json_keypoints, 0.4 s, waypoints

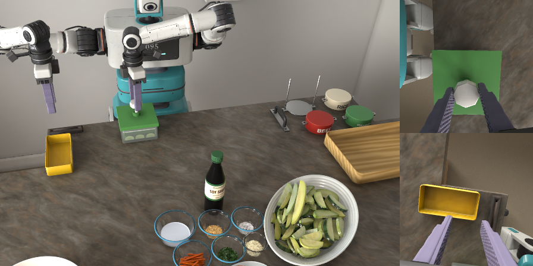R 351 -358 192, 0 0 -100, -100 -7 0, 50. L 287 -78 128, 0 -1 -100, 97 22 0, 42. Base. Camera 1623 -128 1022, -77 17 -61, 19 98 3
{"right": {"points": [350.5, -357.9, 311.7, 385.8, -355.4, 191.7, 315.5, -360.1, 191.6]}, "left": {"points": [286.9, -77.1, 247.7, 317.1, -70.8, 127.6, 256.4, -84.8, 127.8]}, "base": [0.0, 0.0, 0.000]}

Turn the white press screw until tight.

{"right": {"points": [350.7, -357.4, 311.6, 385.9, -355.1, 191.6, 315.6, -359.9, 191.6]}, "left": {"points": [287.7, -76.5, 246.7, 307.8, -94.4, 126.6, 266.3, -59.3, 126.7]}}
